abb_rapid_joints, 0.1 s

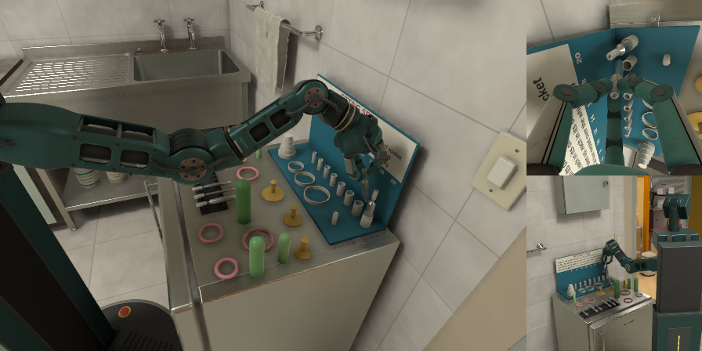R joints -33 61 58 -24 -61 -143, 702 348 174, 35 21 -91, -93 3 -35, 7, tips 0 -11 152, 11 6 152, -11 6 152. Torso joints 613. Base. Camera 600 -256 588, -19 77 -61, 97 25 2
MoveAbsJ [-32.5,61.3,57.7,-23.7,-61.3,-143.0], vmax, fine, tool0;
g_MoveTo 7.4;
Set_thumb [0.0,-11.2,151.9];
Set_index [11.0,6.3,152.4];
Set_middle [-10.5,6.1,152.3];
Set_torso [612.6];
Set_base [0.0,0.0,0.0];

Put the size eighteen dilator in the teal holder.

MoveAbsJ [-32.6,61.4,57.5,-23.8,-61.5,-142.9], vmax, fine, tool0;
g_MoveTo 0.0;
Set_thumb [0.0,-6.9,150.2];
Set_index [2.0,5.4,148.7];
Set_middle [-2.5,5.1,148.6];
Set_base [-0.1,0.0,0.0];
